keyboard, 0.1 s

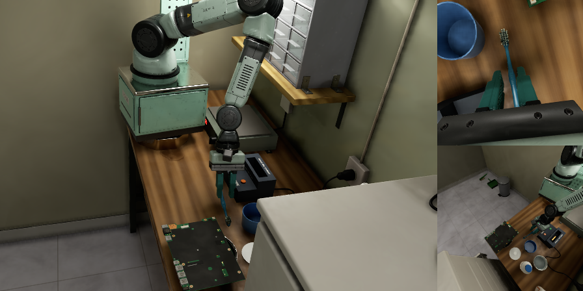R 97 762 948, 5 93 -36, -99 0 -15, 24. Camera 1591, 5 53 84, 99 -10 0

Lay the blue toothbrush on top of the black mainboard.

> f5
